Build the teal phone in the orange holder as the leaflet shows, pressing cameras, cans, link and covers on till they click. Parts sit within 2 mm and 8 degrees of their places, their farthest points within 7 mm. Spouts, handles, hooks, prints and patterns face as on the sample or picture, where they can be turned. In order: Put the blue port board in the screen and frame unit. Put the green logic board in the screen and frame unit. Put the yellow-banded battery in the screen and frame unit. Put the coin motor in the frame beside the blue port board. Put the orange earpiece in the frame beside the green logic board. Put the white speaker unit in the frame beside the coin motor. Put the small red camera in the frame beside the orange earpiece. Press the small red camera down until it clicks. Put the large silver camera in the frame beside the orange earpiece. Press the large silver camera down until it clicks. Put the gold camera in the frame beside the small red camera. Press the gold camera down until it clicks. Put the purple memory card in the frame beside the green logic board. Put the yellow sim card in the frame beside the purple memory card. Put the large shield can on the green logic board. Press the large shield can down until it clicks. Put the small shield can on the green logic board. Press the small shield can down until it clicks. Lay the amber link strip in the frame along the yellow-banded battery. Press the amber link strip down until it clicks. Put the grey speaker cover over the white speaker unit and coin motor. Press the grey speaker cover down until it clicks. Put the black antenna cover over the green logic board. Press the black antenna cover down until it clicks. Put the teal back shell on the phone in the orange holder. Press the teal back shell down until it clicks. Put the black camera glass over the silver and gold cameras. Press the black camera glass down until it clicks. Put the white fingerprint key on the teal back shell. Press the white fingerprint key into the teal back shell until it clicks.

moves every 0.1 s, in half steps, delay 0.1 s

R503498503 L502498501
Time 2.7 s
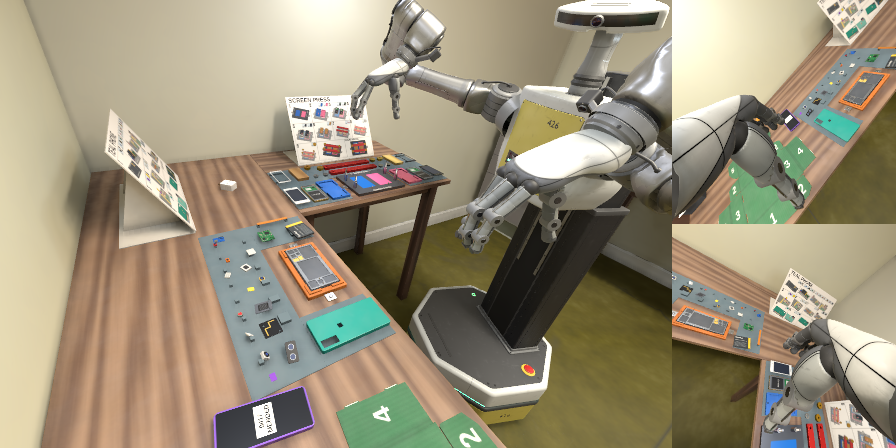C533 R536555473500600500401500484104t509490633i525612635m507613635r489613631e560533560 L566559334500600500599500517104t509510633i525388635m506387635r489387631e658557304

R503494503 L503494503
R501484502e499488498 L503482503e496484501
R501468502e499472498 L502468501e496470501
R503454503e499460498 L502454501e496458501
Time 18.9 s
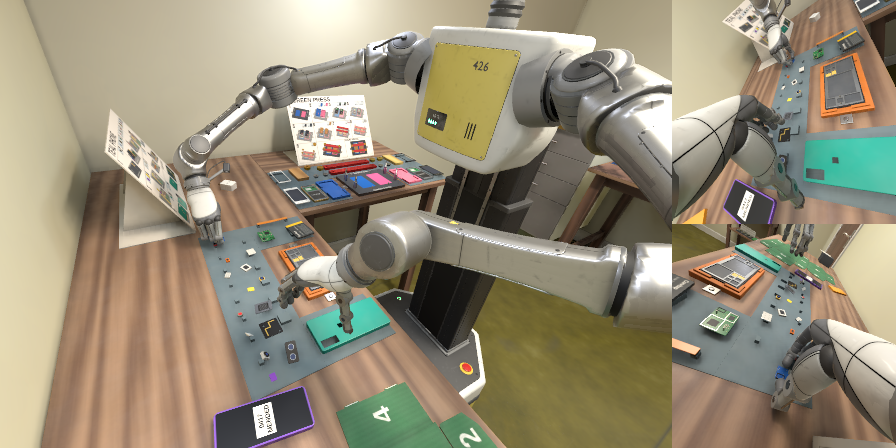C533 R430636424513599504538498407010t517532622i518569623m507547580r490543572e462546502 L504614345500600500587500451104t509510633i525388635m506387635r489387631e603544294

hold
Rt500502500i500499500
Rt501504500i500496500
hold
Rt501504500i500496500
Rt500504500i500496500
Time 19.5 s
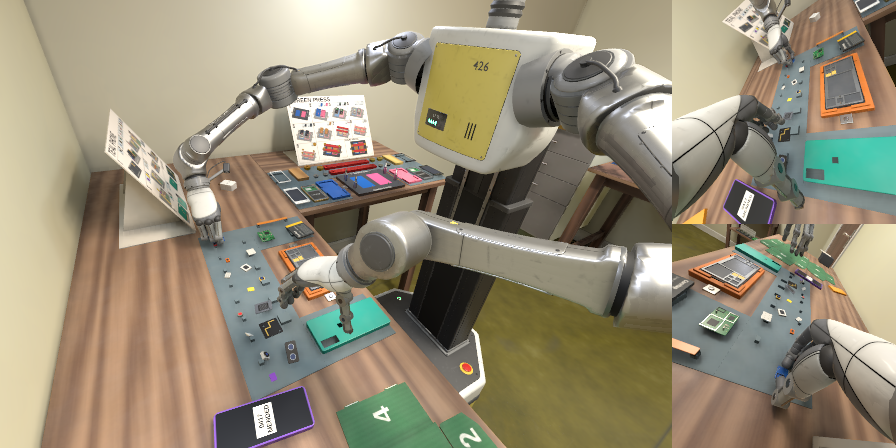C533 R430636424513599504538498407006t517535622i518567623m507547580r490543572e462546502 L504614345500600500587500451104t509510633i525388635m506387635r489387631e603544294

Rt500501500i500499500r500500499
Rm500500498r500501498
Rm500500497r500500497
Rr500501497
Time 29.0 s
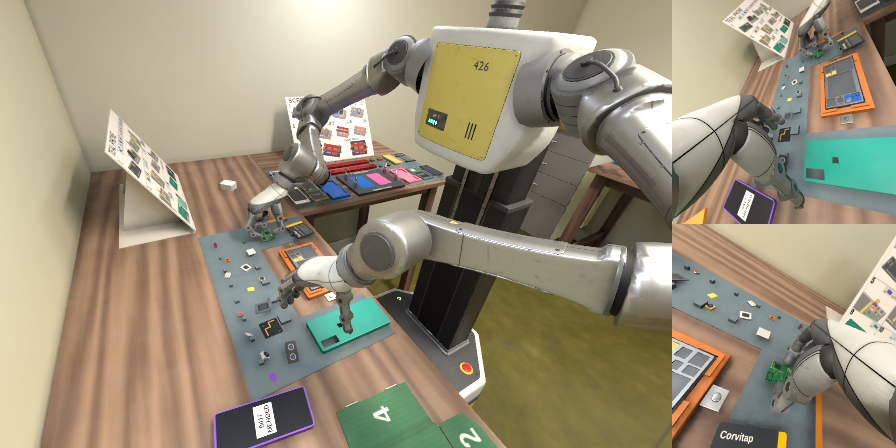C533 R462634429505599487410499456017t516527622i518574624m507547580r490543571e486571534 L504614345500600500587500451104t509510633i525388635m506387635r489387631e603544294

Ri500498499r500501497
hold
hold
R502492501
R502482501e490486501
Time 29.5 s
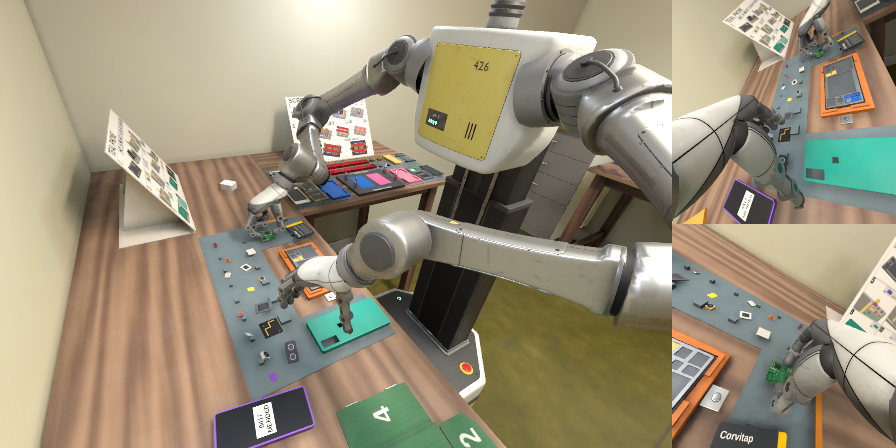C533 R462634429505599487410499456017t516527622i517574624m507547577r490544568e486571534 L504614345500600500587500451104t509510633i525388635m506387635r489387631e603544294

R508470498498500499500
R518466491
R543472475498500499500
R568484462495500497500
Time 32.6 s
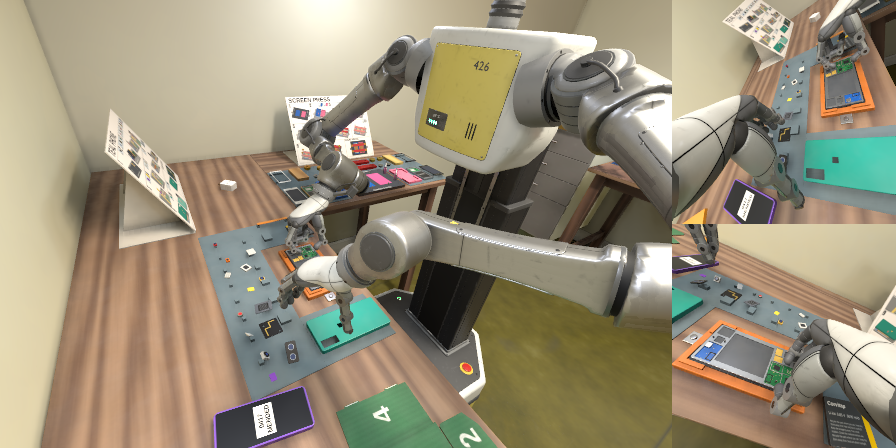C533 R493632410512597478410501456020t515525622i517576624m507547578r490544569e493588520 L504614345500600500587500451104t509510633i525388635m506387635r489387631e603544294

R501496502
R501490502r500500501
R501484502
R502480501
R502484501
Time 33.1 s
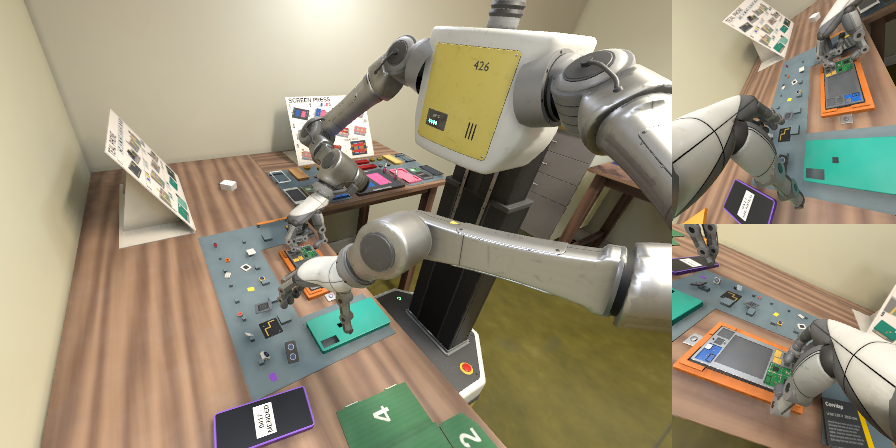C533 R493630410512597478410501456020t515525622i517576624m507547580r490543571e492588520 L504614345500600500587500451104t509510633i525388635m506387635r489387631e603544294

hold
hold
hold
hold
R499486511502496501500t500499500i500501500
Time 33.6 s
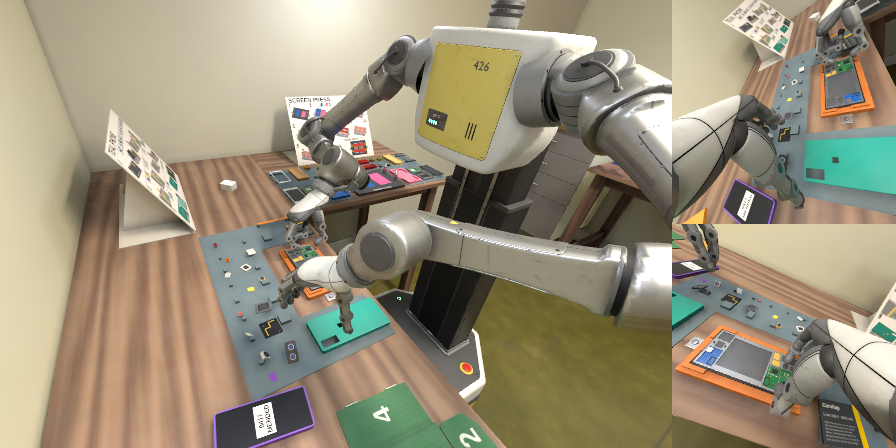C533 R493628410512597478410501456020t515525622i517576624m507547580r490543571e492587519 L504614345500600500587500451104t509510633i525388635m506387635r489387631e603544294

R494478524503494503500t499495500i499505500
R487480549505490505500t499492501i499508501e482458547
R483492573505488505500t498491504i499510505e487442572
R477496588505488505500
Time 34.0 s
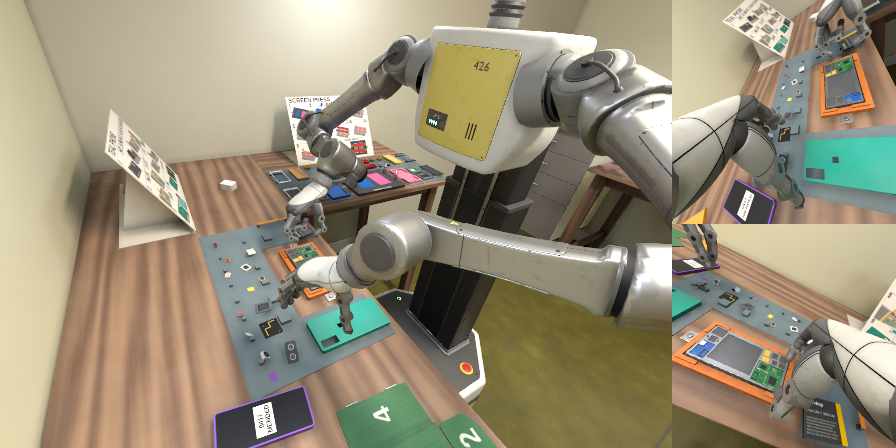C533 R491625417510598481413500451029t514519623i516582625m507547580r490543571e490583524 L504614344500600500587500450104t509510633i525388635m506387635r489387631e603544294

R478498591508488506500
R480498578508488506500t500498501
R485500558505490505500t500499501
R491508536503494503500
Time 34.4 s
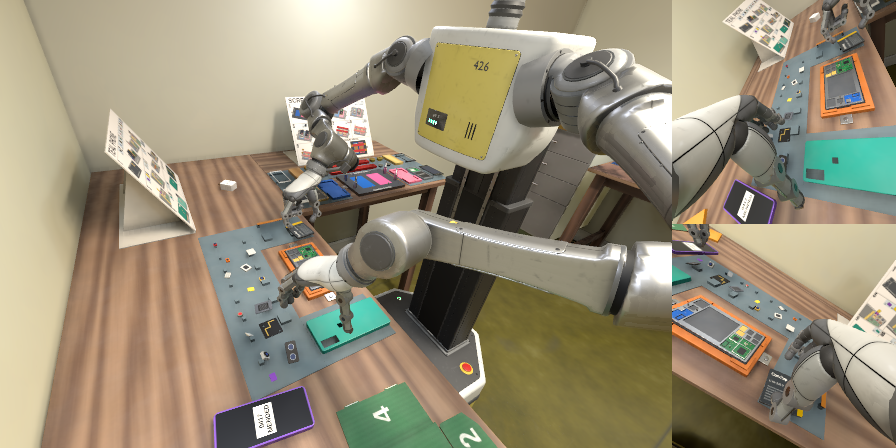C533 R487625435508599487417499444036t513515627i516588629m507547580r490543571e490569542 L504614345500600500587500451104t509510633i525388635m506387635r489387631e603544294

R495512520502496501500
R499508511
hold
hold
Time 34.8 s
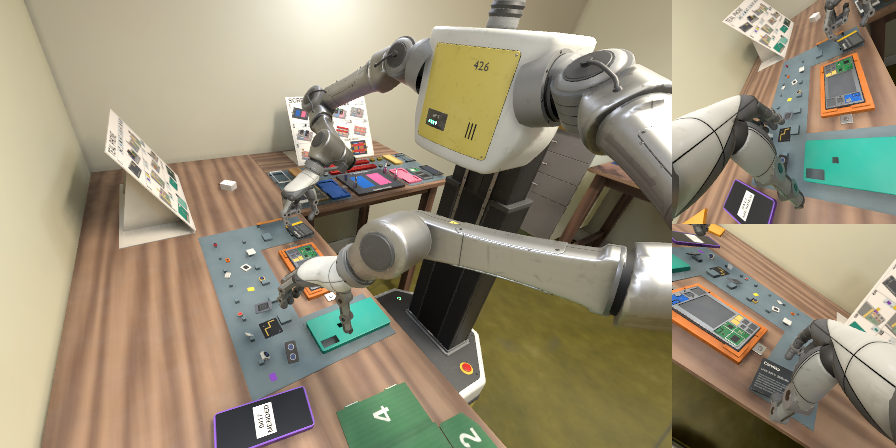C533 R485627439507599488419499442037t513514627i516588629m507547580r490543571e492565547 L504614345500600500587500451104t509510633i525388635m506387635r489387631e603544294

hold
R501512498
R503524497
R503526497e502512493
R503522497
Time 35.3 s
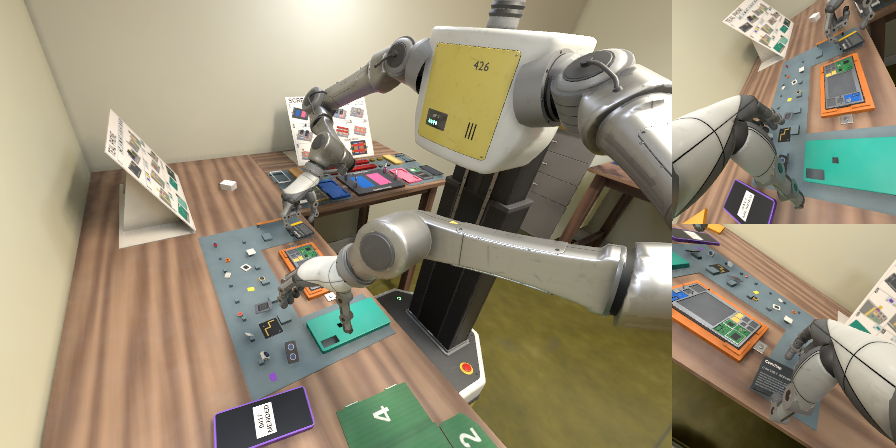C533 R485629438507599489419499442037t513514627i516588629m507547580r490543571e492567546 L504614345500600500587500450104t509510633i525388635m506387635r489387631e603544294

R501516498
R502510499
R502504501
hold
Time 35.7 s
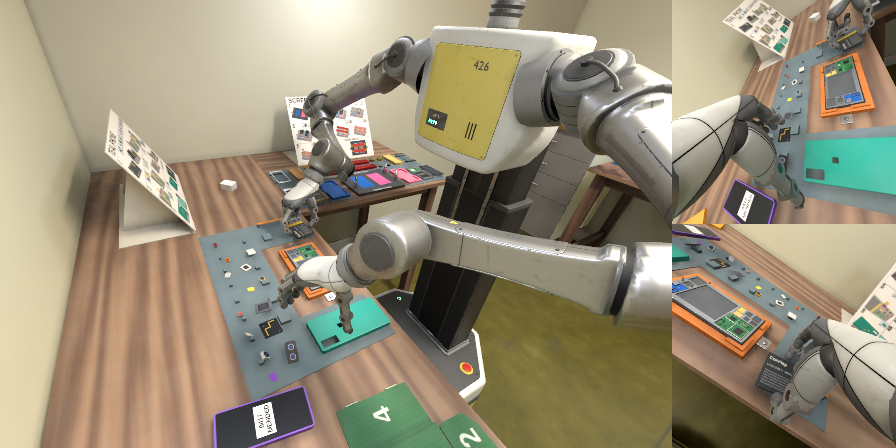C533 R486633438507599489419499442037t513514627i516588629m507547580r490543571e493569546 L504614345500600500587500451104t509510633i525388635m506387635r489387631e603544294

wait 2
Rt501503496i500497496
Rt501507495i500493495
Rt502510496i500494497
Rt499502502i500498502
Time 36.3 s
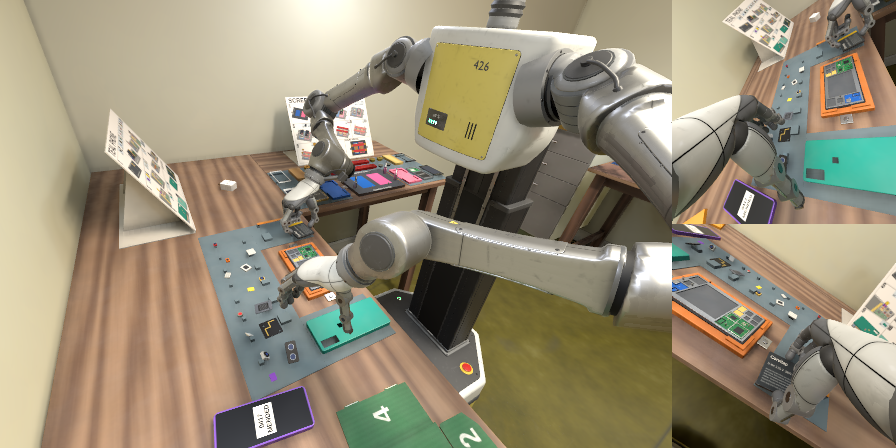C533 R486633438507599488419499442031t514518624i516584625m507547580r490543571e493569546 L504614345500600500587500451104t509510633i525388635m506387635r489387631e603544294

Rt499502503i501497502m500500498r500501497
Rt499503502i501496501m500500496r500500497
Rt500505500i501494499r500500497
Rt500506498i501494498m500500497r500500497
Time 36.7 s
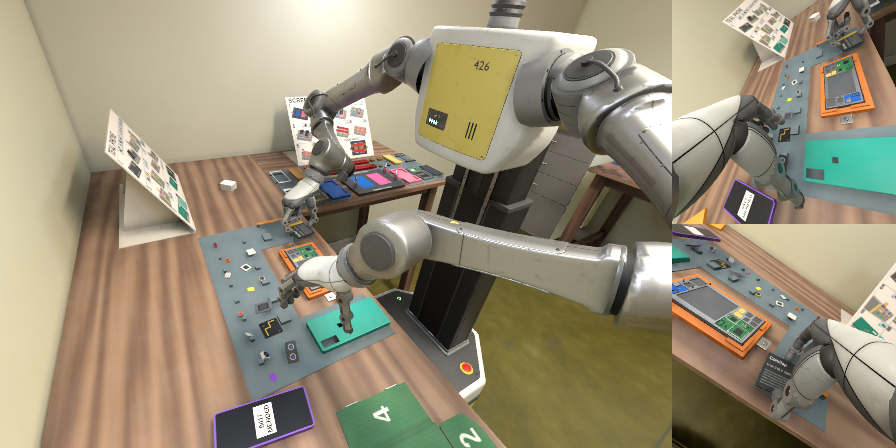C533 R486633438507599488419499442030t514519626i516583627m507547577r490544569e493569546 L504614345500600500587500451104t509510633i525388635m506387635r489387631e603544294

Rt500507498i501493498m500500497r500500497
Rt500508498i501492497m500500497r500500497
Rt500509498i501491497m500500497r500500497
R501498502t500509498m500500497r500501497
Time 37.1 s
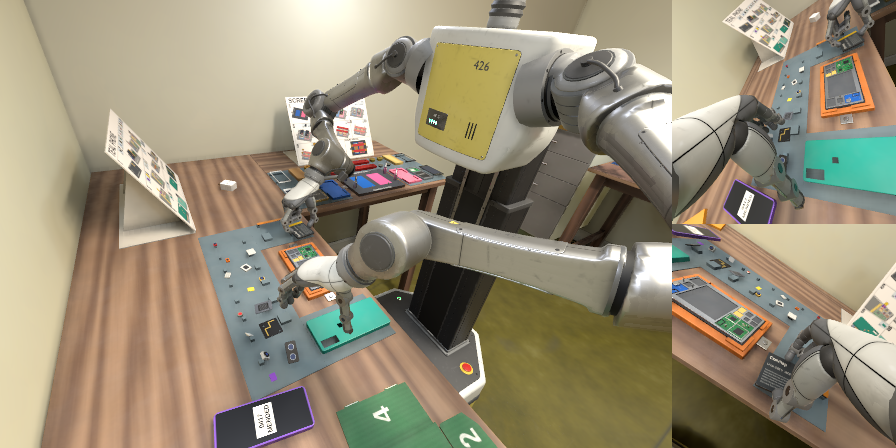C533 R486633438507599488419499442030t514519625i517583626m507547574r490544566e493569546 L504614345500600500587500450104t509510633i525388635m506387635r489387631e603544294

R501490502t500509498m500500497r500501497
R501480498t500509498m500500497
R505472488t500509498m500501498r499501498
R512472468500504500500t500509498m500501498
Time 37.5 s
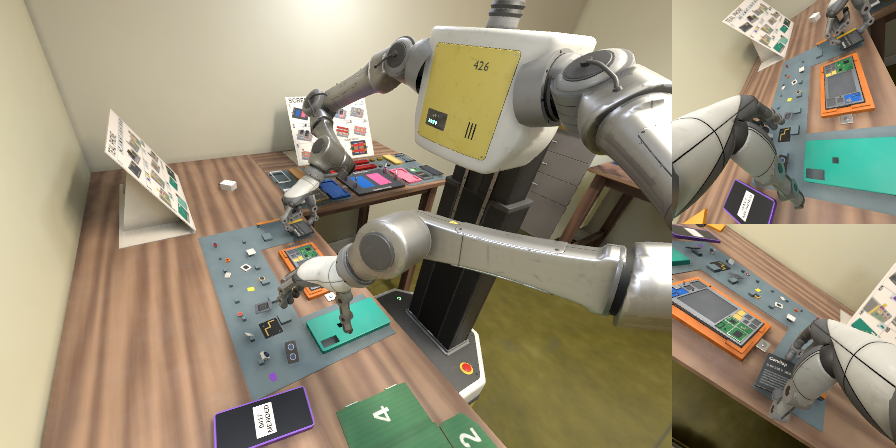C533 R486631438508599488419499442030t514519624i517583625m507547570r490545562e493568546 L504614345500600500587500451104t509510633i525388635m506387635r489387631e603544294

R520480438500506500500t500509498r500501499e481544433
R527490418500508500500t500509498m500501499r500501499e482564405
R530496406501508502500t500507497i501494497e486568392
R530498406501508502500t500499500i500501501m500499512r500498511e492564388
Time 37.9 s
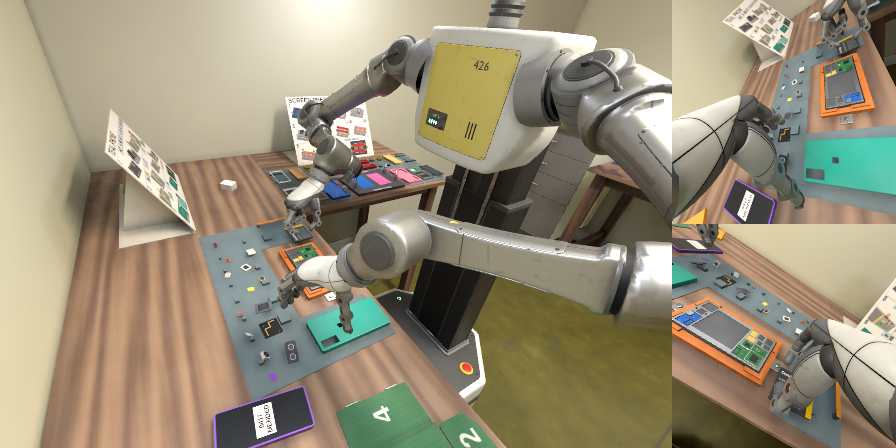C533 R490627424507599488416499446017t516528622i518574623m507548568r489546560e489576534 L504614345500600500587500451104t509510633i525388635m506387635r489387631e603544294

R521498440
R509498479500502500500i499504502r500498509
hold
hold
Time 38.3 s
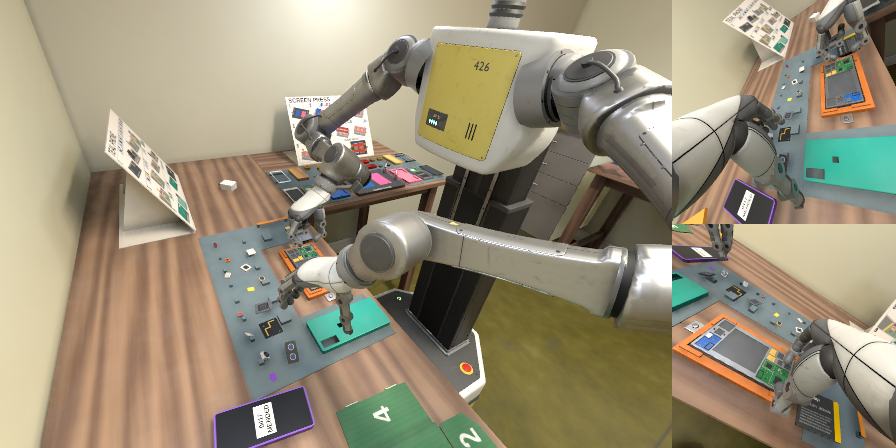C533 R493627413506599488414499448018t516527622i517575624m507547580r489543571e489585518 L504614344500600500587500450104t509510633i525388635m506387635r489387631e603544294

hold
hold
R497490513502500501500t500498500i500502500
R490484530505502505500t499494500i499505500
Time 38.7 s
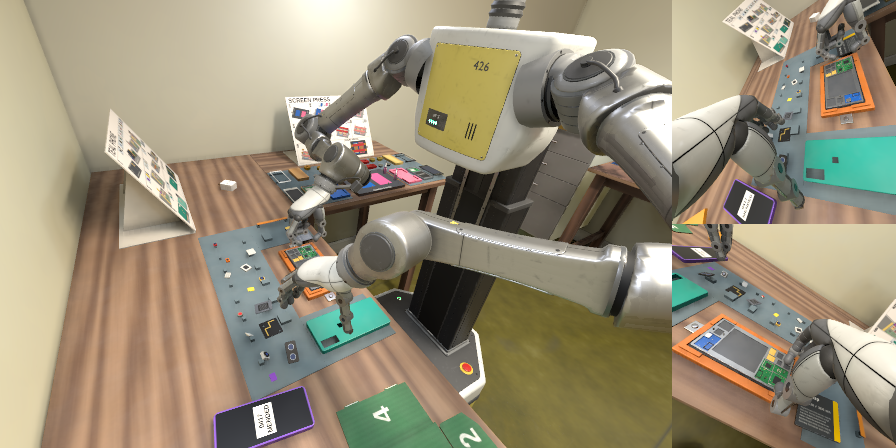C533 R493627414506599488414499448019t516526622i517575624m507547580r489543571e489585518 L504614344500600500587500451104t509510633i525388635m506387635r489387631e603544294

R480486555510504507500t498491501i499508501
R475496573513504509500t498490504i499510504e496466551
R477500573512504507500e496464553
R479502558510502506500t499496503i500504503e499470542
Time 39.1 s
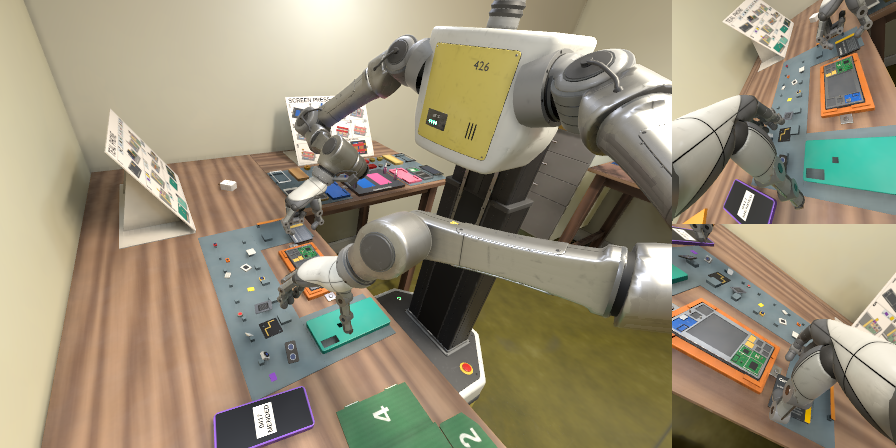C533 R488625426501600495413498450034t514516625i516585627m507547580r489543571e488580526 L504614345500600500587500450104t509510633i525388635m506387635r489387631e603544294

R487508537507502504500e503486524
R495514520505502503500e503496510
R498512509
R501502502501500502500
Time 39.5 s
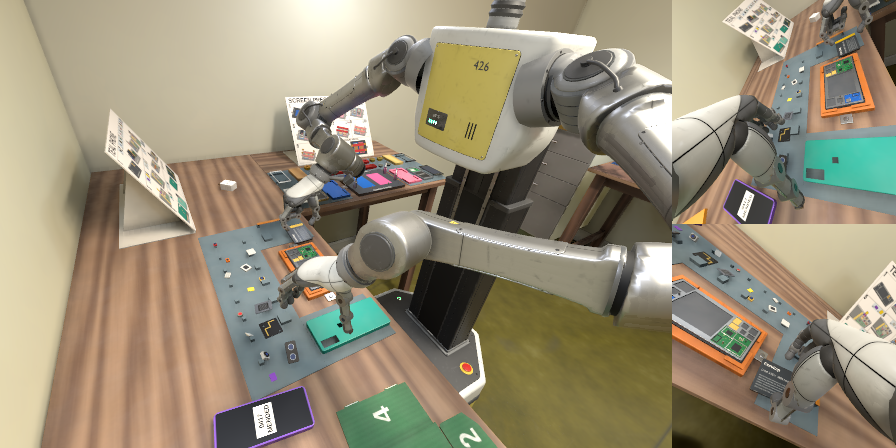C533 R486627433499600500413499452037t513514627i516588628m507547580r489543571e488576532 L504614345500600500587500451104t509510633i525388635m506387635r489387631e603544294

hold
hold
R501512502
R501524502
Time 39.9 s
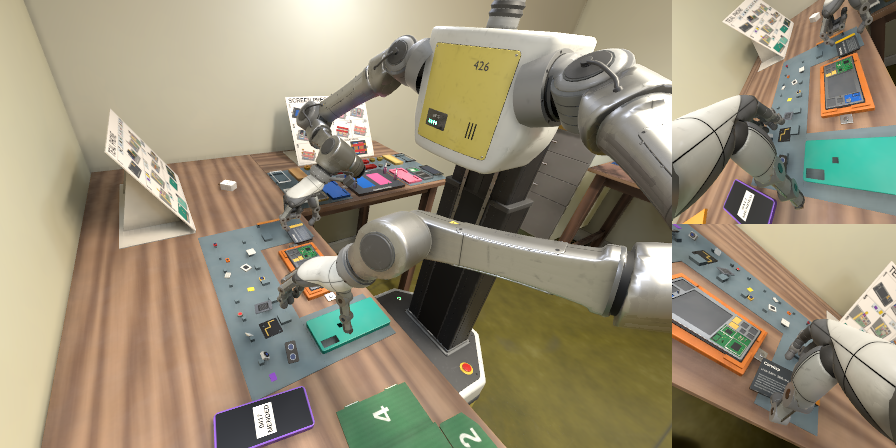C533 R485628433498600500413498451037t513514627i516588628m507547580r489543571e489576532 L504614345500600500587500450104t509510633i525388635m506387635r489387631e603544294

R501526502
R502520499
R502516501
R502510501
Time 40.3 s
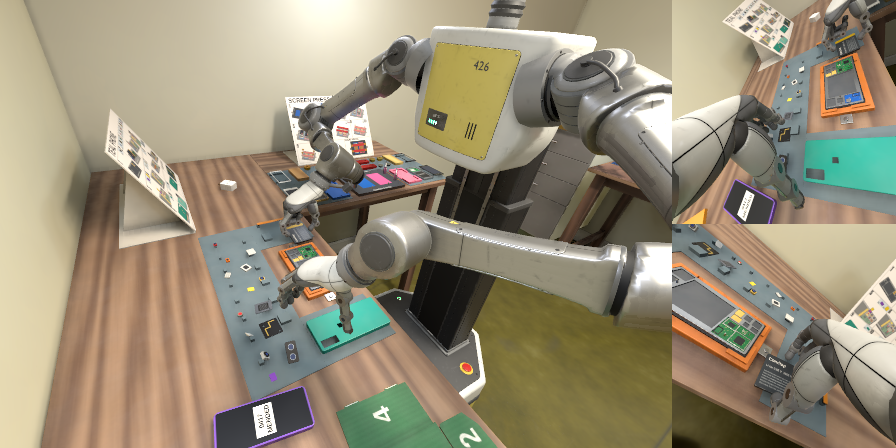C533 R485633433498600500413498451037t513514627i516588628m507547580r489543571e490578532 L504614345500600500587500451104t509510633i525388635m506387635r489387631e603544294

hold
hold
R501500502499500498500
hold
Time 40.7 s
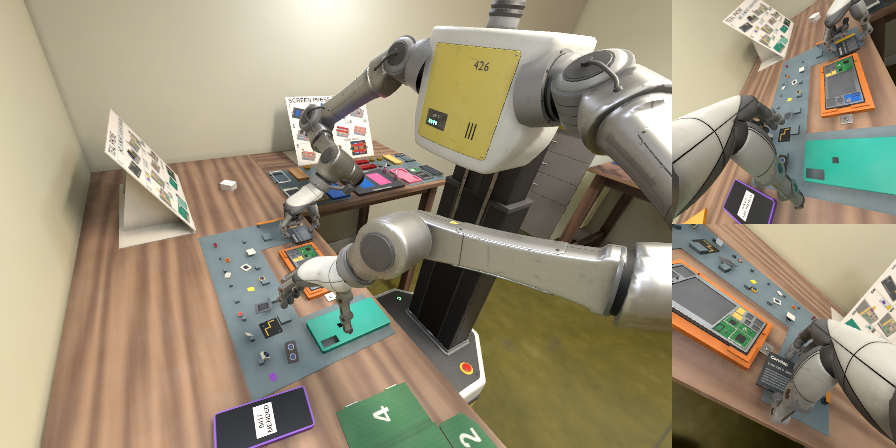C533 R485634433498600500413498451037t513514627i516588628m507547580r489543571e491579532 L504614345500600500587500451104t509510633i525388635m506387635r489387631e603544294

hold
Rt500502498i500498498
Rt501506495i500495495
Rt502509495i501492495
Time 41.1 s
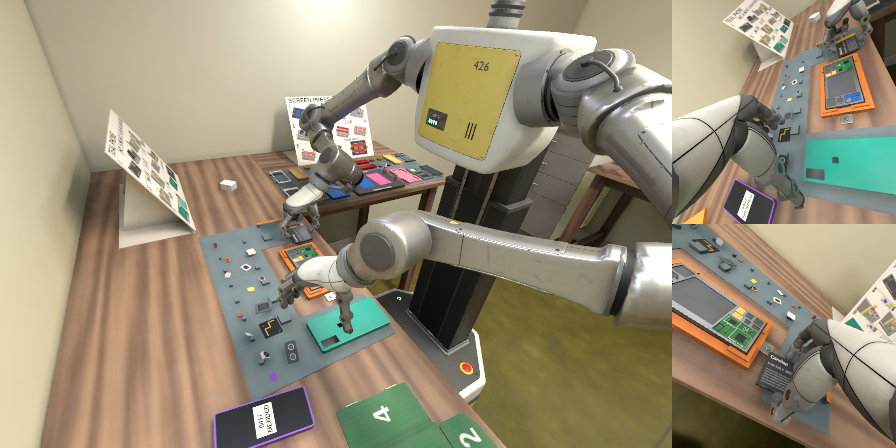C533 R485634433499600500413499452036t513515626i516587627m507547580r489543571e491578533 L504614345500600500587500451104t509510633i525388635m506387635r489387631e603544294

R502498499t500502501i501498501
Rt499503503i500497503m500500498r500500498
Rt499502503i500498503m500500497r500500497
Rt500504499i500496499m500500496r500500497
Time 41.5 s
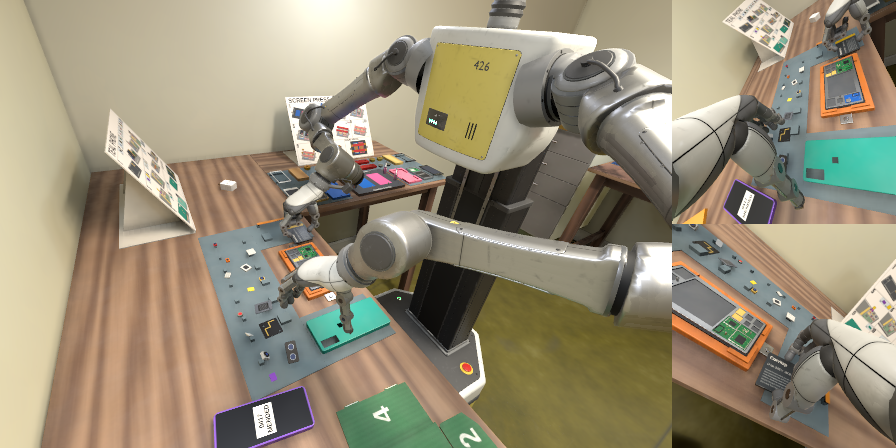C533 R485633433499600500413499452031t514518625i516583627m507547579r489543570e491578532 L504614345500600500587500451104t509510633i525388635m506387635r489387631e603544294

Rt500504499m500500497r500500497
hold
R501502502t500505499i501496499m500500497r500501498
R501496502
R502486501
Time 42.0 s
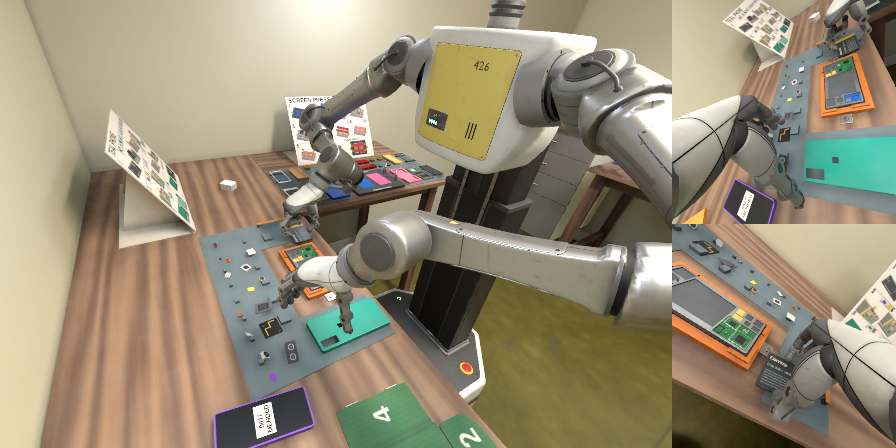C533 R485633433499600500413499451030t514518625i516582626m507547575r489544566e491578532 L504614345500600500587500450104t509510633i525388635m506387635r489387631e603544294

R503474495498500501500
R506468486496500499500t500506499i500495499m500501499r500501498
R514474463495500497500t500507499i500494499m500501498e487510460
R524484437495502497500t500508498i500493498m500501498r500501497e486528433
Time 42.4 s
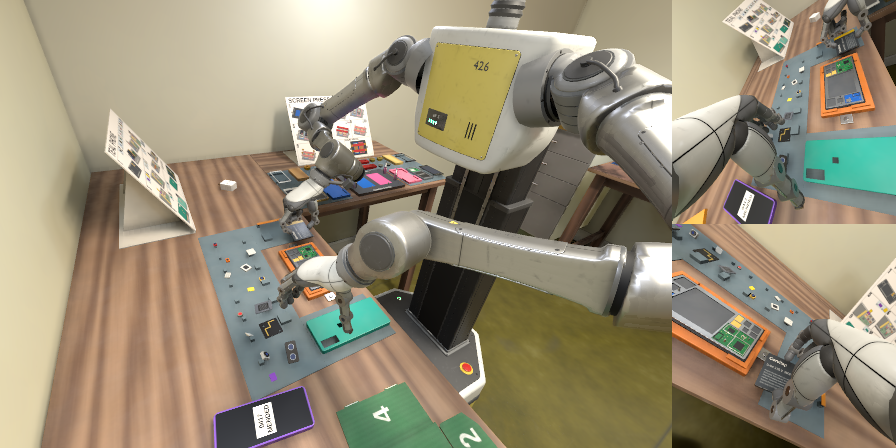C533 R486629432499600498413498452030t514519624i517582626m507547573r489545565e490578532 L504614345500600500587500451104t509510633i525388635m506387635r489387631e603544294

R527492420495502497500t500508499i501492498m500500498e491540417
R530496415493502496500t500509498i501490497m500500498r500501498e499542413
R532498414493502496500t500509498m500500497r500501498e503538414
R531498417493502496500t500509498e507534415
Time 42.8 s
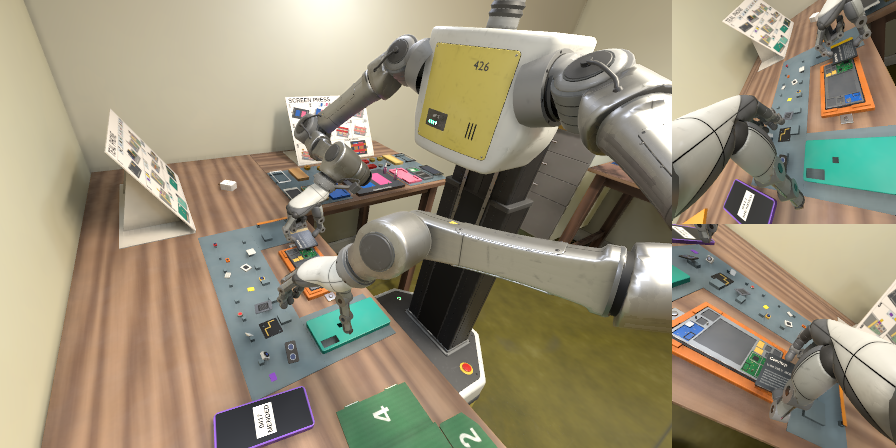C533 R491627416502600494412499453030t514519624i516582626m507548570r489546562e488585516 L504614344500600500587500451104t509510633i525388635m506387635r489387631e603544294

R529498419493502496500t500510498e509528421
R525500427493502496500t500510498r500500499e509524429
R520504445t500510498e508518448
R513508465496500499500t500510498e507512467
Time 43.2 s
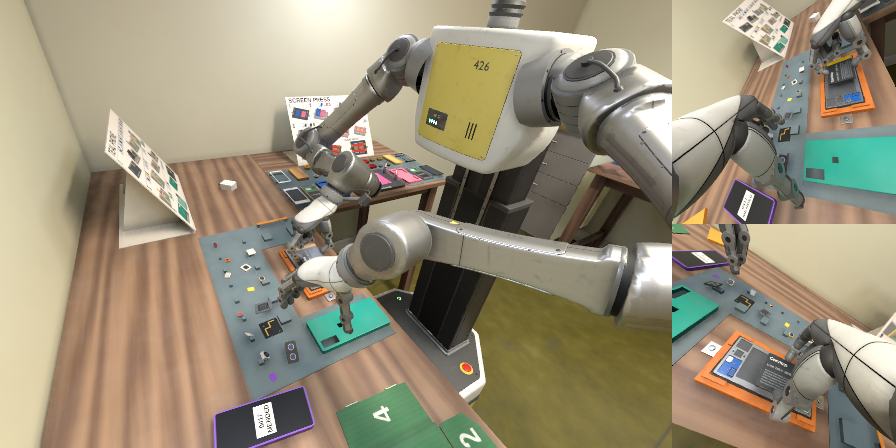C533 R496627401504599490411499454031t514519624i516582625m507548568r489547561e490591499 L504614344500600500587500451104t509510633i525388635m506387635r489387631e603544294

R508508483496500499500t500510498
R505510495t500510498
Rt500510498
Rt500510498
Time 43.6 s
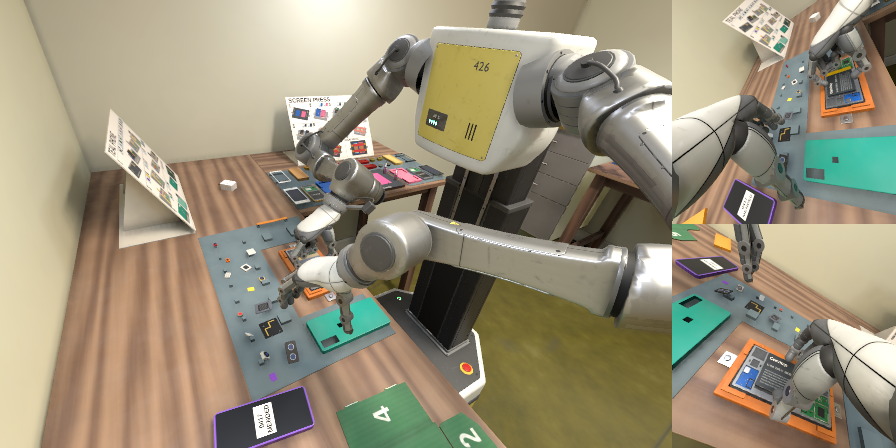C533 R499630393506599488411499454031t514519624i516582625m507548568r489546560e492594495 L504614344500600500587500450104t509510633i525388635m506387635r489387631e603544294

Rt500510498
Rt500510498
Rt500510498
Rt500510498
R499500504t500510498
Rt500510498
Rt500510498
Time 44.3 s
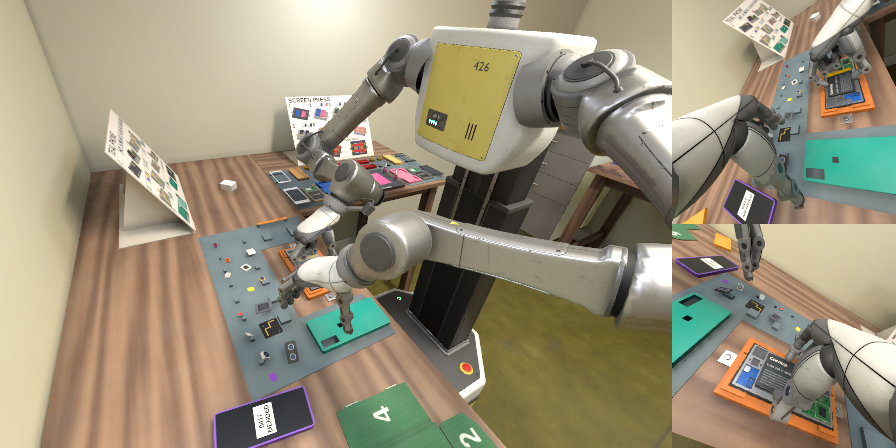C533 R499630394506599488411499454031t514519624i516582625m507548568r489546560e492594495 L504614344500600500587500451104t509510633i525388635m506387635r489387631e603544294

Rt500510498
Rt500510498
Rt500510498
R501498504495500497500t500510498
R500500506490498494500t500510498
R500502506488496495500t500510498
R499506504t500510498
